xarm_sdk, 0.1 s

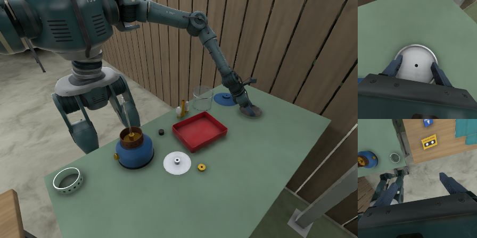R 323 -446 453, 0 0 -100, 0 -100 0, 110. L 556 584 22, 50 43 -75, 65 -76 0, 75. Base. Camera 858 -179 570, -58 50 -65, 65 76 0
right.set_servo_cartesian([322.6, -446.2, 453.3, 180.0, 0.0, 0.0])
right.set_gripper_position(850)
left.set_servo_cartesian([555.5, 584.3, 22.5, -179.9, -41.7, 40.5])
left.set_gripper_position(577)
base.move(0.0, 0.0, 0.0)

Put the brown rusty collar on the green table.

right.set_servo_cartesian([322.5, -446.2, 453.4, 180.0, 0.0, 0.0])
left.set_servo_cartesian([555.7, 583.7, 41.7, -180.0, -41.7, 40.5])
